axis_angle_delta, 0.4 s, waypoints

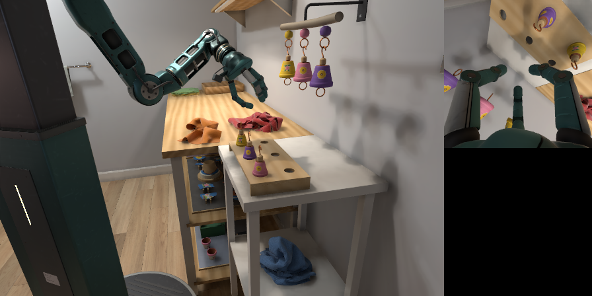R 327 -404 217, 4 -56 -83, 83 48 -28, 46, tips 0 -31 153, 27 15 153, -27 16 153. Base. Camera -491 -588 386, 87 33 -36, 34 -94 -6

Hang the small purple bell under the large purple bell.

position: -5.6 5.4 -10.2; rotation: 0.28 0.12 0.95 2.2; thumb: 0.0 0.0 0.0; index: 0.0 0.1 0.0; middle: 0.0 0.0 0.0
